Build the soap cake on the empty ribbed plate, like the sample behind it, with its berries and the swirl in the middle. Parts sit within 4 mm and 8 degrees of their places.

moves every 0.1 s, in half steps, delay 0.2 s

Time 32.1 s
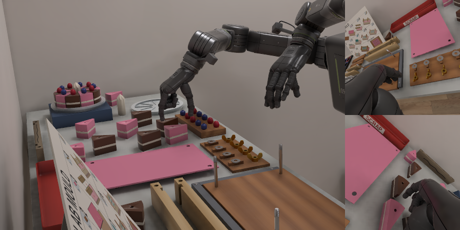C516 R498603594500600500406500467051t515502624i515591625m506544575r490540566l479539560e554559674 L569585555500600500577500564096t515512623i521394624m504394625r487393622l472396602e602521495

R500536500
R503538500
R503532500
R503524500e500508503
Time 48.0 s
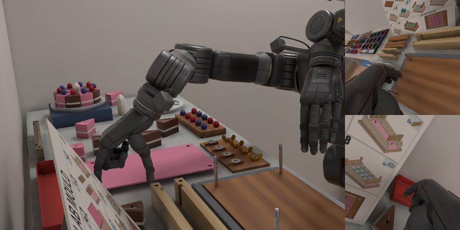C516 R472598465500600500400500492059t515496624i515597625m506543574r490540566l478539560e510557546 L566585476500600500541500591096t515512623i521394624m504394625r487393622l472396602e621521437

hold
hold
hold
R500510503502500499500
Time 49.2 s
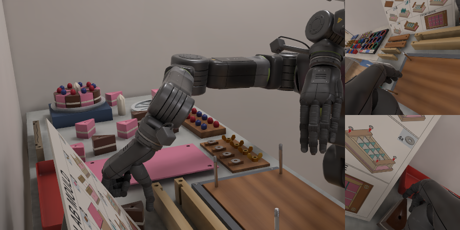C516 R471612465500600500400500492050t515503625i515592626m506543574r490540565l479539559e509563547 L566585476500600500541500591096t515512623i521394624m504394625r487393622l472396602e621521437

Rt500503500i500498500
Rt500506500i500495500
Rt500506500i500495500
Rt499506500i500495500
Rt499505500i500495500
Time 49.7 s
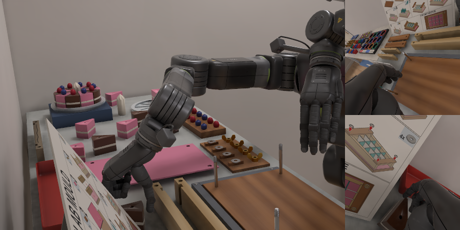C516 R471612465500600500400500492049t516503624i515591625m506543574r490540566l479539559e508564547 L566585476500600500541500591096t515512623i521394624m504394625r487393622l472396602e621521437

Rt500501500i500499500
Rt500504500i500496500
Rt501509500i501491500m500500497r500500497l500500498
Rt501513500i501487500l501500497
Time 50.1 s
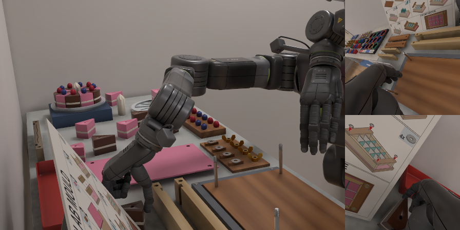C516 R471613465500600500400500492044t515507624i515588625m506543574r490540566l479539559e508564547 L566585476500600500541500591096t515512623i521394624m504394625r487393622l472396602e621521437

Rt501512500m500500497r500500497
Rt501513500i501487500m500500497r500500497l501501497
Rm500500497r500500497
Ri500487500m500500497l500500498
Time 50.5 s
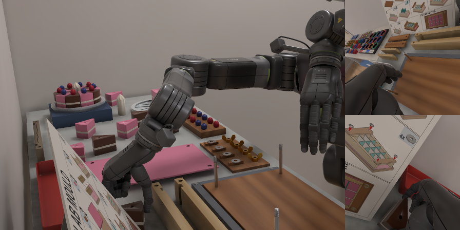C516 R471612465500600500400501492042t515508624i515587625m506543571r490540563l479539557e508564547 L566585476500600500541500591096t515512623i521394624m504394625r487393622l472396602e621521437

Rm500500497r500500497l500500498
R501492502
R501484502m500500497r500501497l500501498
R502462506498498501500
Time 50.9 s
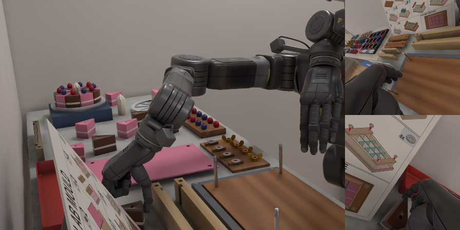C516 R471612465501600500400501492042t515509625i515587625m506544567r490540560l479540554e508564547 L566585476500600500541500591096t515512623i521394624m504394625r487393622l472396602e621521437

R504436512498494501500m500500497l500501498
R506412535500484500500
R510404564500468500500t500512499m500501498r500501499l500501499
R513406598500454500500e463456632
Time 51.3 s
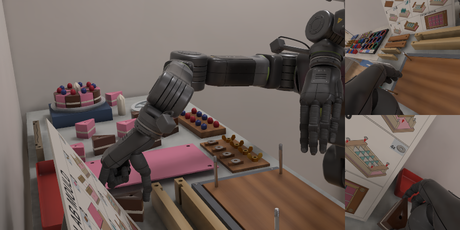C516 R472604467500600500401500489042t516508625i514587625m506544564r490541557l478541552e508561548 L566585476500600500541500591096t515512623i521394624m504394625r487393622l472396602e621521437

R518416621500442500500
R520438635500436500500m500501500r499501499
R521466636502432499500
R521488636502432499500
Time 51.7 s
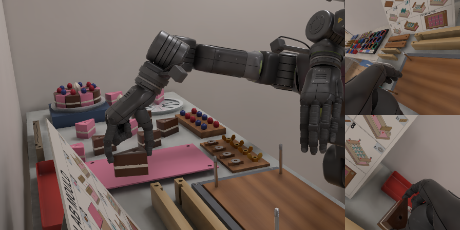C516 R474588485499600500409500459042t516508624i514587625m506545563r490542557l478542551e502553570 L566585476500600500541500591096t515512623i521394624m504394625r487393622l472396602e621521437

R523498635500432497500
R522498628499436498500e524538644
R520498617499442498500e532532623
R517498590500454500500e529520586
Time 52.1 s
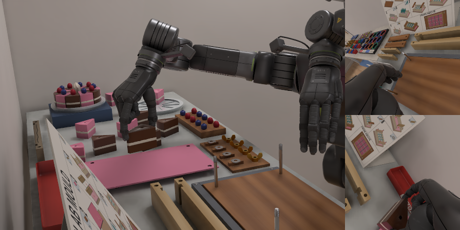C516 R478586511500600500435500424043t515508624i514587625m506545563r489542556l478542551e501558601 L566585477500600500541500591096t515512623i521394624m504394625r487393622l472396602e621522437

R512500556502470499500
R506498525502484499500
R503498508
hold
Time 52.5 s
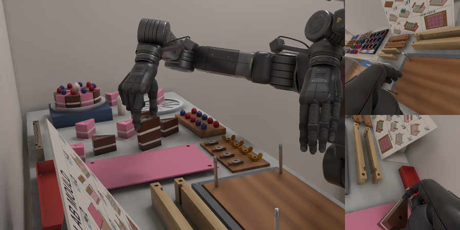C516 R480586527499600500458499409043t515508624i514587625m506545563r489542556l478542551e506563620 L566585477500600500541500591096t515512623i521394624m504394625r487393622l472396602e621522437

hold
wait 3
R503496498
R505496496
Rt499513499r500501500
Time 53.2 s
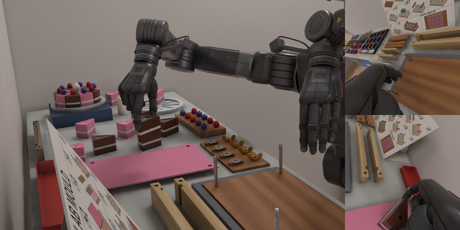C516 R480586527500600500459500409043t515508624i514587625m506545563r489542556l478542551e506563621 L566585477500600500541500591096t515512623i521394624m504394625r487393622l472396602e621521437

hold
hold
B500498498
B498490494
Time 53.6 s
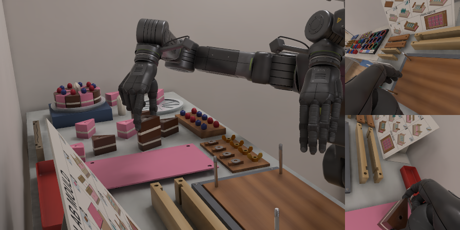C516 R480586527500600500459500409043t514508624i514587625m506545563r490543556l478542551e506563621 L566585477500600500541500591096t515512623i521394624m504394625r487393622l472396602e621521437

B495479487
B492468479
B490459472
B489451468
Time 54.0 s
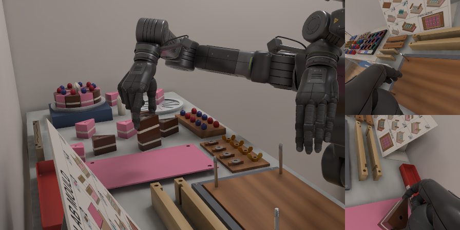C516 R479585531500600501457501410043t514508624i514587625m506545563r490543556l478542551e506563626 L563586480500600501543500591096t515512623i521394624m504394625r487393622l472396602e618521441

B487444464
B486441461
B485440459
B485439460
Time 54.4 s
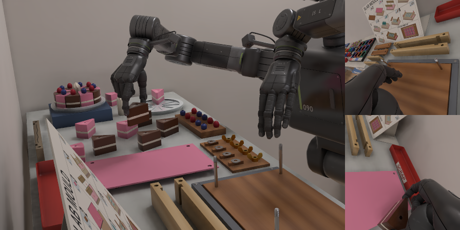C516 R470586564500600500449500414043t514508624i514587625m506545563r490543556l478542551e506563655 L550585506500600500551500586096t515512623i521394624m504394625r487393622l472396602e601521461

B485441461
Rt502512500 B487446464
B488453468
B491460474
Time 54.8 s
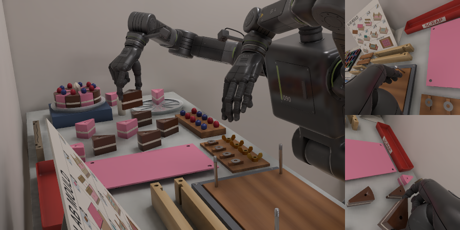C516 R464586607500600500439500420043t514508624i514587625m506545563r490543556l478542551e510563693 L536585539500600500560500580096t515512623i521394624m504394625r487393622l472396602e581521488

B493469480
B496480487
hold
hold
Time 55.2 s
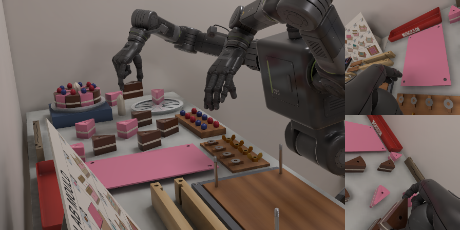C516 R462586636500600500433500426043t515508625i514587626m506545563r490543556l478542551e515563717 L529585563500600500566500575096t515512623i521394624m504394625r487393622l472396602e570522507

hold
hold
Rt500513499
hold
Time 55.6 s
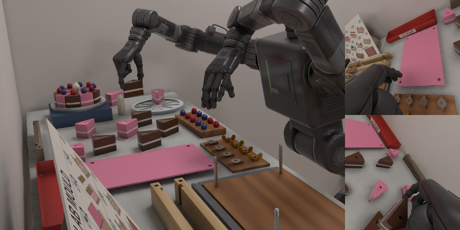C516 R462585638500600500433500426043t515508625i514587626m506545563r490543556l478542551e515563720 L528586564500600500567500574096t515512623i521394624m504394625r487393622l472396602e569522510

hold
hold
hold
R506496505
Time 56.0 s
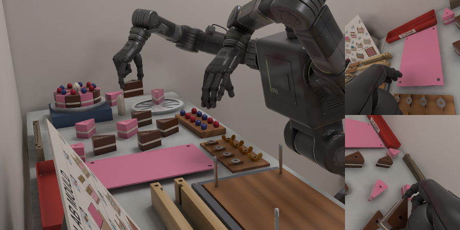C516 R462586640500600500433500426043t515508624i514587626m506545563r490543556l478542551e516563721 L528585566500600500567500574096t515512623i521394624m504394625r487393622l472396602e569521511

R511496522 L503498500
R525496554502498499500
R538496584505496496500
R548496611506496495500
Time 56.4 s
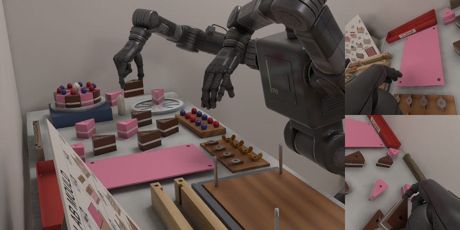C516 R463586641500600500433500426043t515508624i514587626m506545563r490543556l478542551e517563722 L528585565500600500567500574096t515512623i521394624m504394625r487393622l472396602e569521511

R553498622506494495500
R554498627506494495500
R555502628506494495500
R555512628506494495500
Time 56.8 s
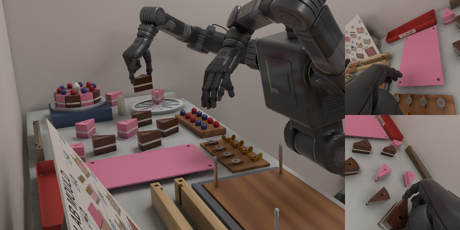C516 R471585660502600503435504424043t515508624i514587626m506545563r490543556l478542551e529567733 L528585566500600500567500574096t515512623i521394624m504394625r487393622l472396602e569521511

R557526627506494495500
R553534618506494495500
R545536604506496495500
R531528572e554520515
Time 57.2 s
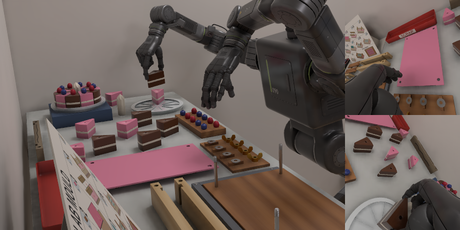C516 R481588685505600507438508422043t515508624i514587626m506545563r490543556l478542551e548572742 L528585566500600500567500574096t515512623i521394624m504394625r487393622l472396602e569522510

R518516541
R508504514
hold
hold
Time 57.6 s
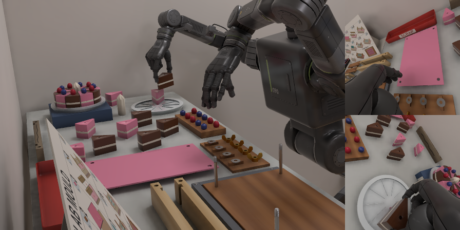C516 R487594701506599509439511421043t515508624i514587626m506545563r490543556l478542551e560576746 L528585566500600500567500574096t515512623i521394624m504394625r487393622l472396602e569522510

hold
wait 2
R502504499502498499500
R503512498
R503524498
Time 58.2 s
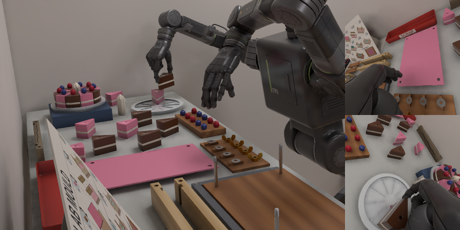C516 R488595702506599510439512421043t515508624i514587626m506545563r490543556l478542551e560576746 L528585566500600500567500574096t515512623i521394624m504394625r487393622l472396602e569522510

R503534498
R502542499
R502542499
R502538499
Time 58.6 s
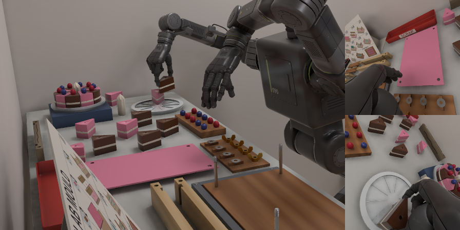C516 R488599702507599510440513421043t515508624i514587626m506545563r490543556l478542551e562576746 L528585566500600500567500574096t515512623i521394624m504394625r487393622l472396602e569522510

R502530499500500500500
R502520499
R500512497
R497504492498500501500
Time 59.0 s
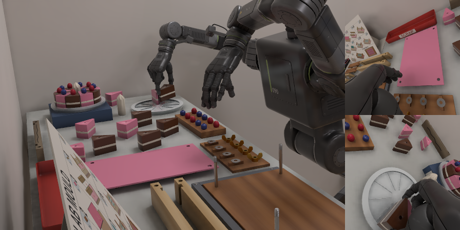C516 R488607702507599510440513421043t515508624i514587626m506545563r490543556l478542551e565576746 L528585566500600500567500574096t515512623i521394624m504394625r487393622l472396602e569522510

R496502491497500502500
R497500492494500505500
R502500499490500507500
R505502504487500510500t499513499i502487499
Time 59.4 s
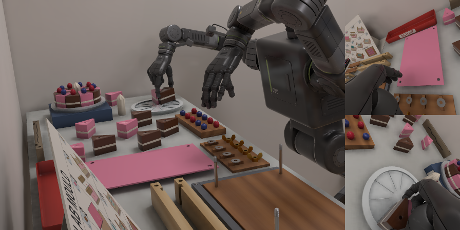C516 R488609701507599509440511421043t515508624i514587626m506545563r490543556l478542551e565576746 L528585566500600500567500574096t515512623i521394624m504394625r487393622l472396602e569522510

R506502505489500508500
R505500504
R503498500497500502500
hold
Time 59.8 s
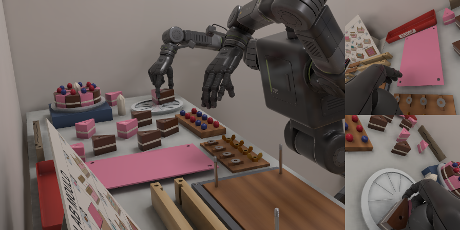C516 R488610701502600502440503420043t514508624i515586625m506545563r490543556l478542551e570578747 L528585566500600500567500574096t515512623i521394624m504394625r487393622l472396602e569522510

hold
Rt501513499i500488500
hold
Rt501510500i500491500
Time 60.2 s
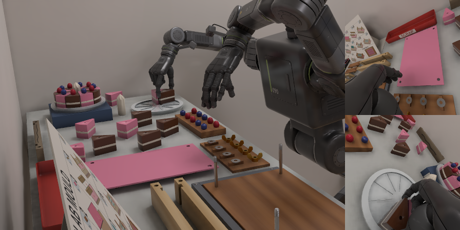C516 R488610702501600501440501420043t514508624i516586625m506545563r490543556l478542551e571578747 L528585566500600500567500574096t515512623i521394624m504394625r487393622l472396602e569522510

Rt500503500i500496500
Rt500499500i501500500
R502498499t500498500i501501500
Rt500498500i501502500
Rt500498500i500502500
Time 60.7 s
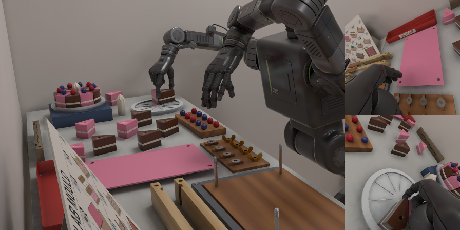C516 R488610702501600501440501420044t514507624i515587625m506545563r490543556l478542551e571578747 L528585566500600500567500574096t515512623i521394624m504394625r487393622l472396602e569522510

Rt500495500i500505500m500499502r500499501l500499501
Rt501495500m500499505r500500503l500500503
Ri499503500m500500506r500499504l500499503
Rm500500506r500499503l501498506
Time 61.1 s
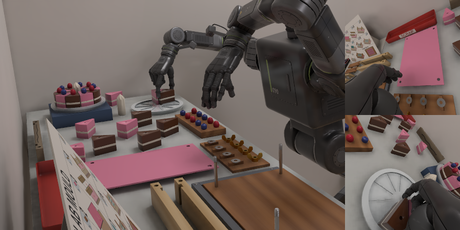C516 R488610702501600501440501420048t514504624i516590625m506545563r490543556l478541551e571578747 L528585566500600500567500574096t515512623i521394624m504394625r487393622l472396602e569522510

Rm500500506r500497504
Rm500499505r500498504l500500503
Rl500500502
Rr500500502
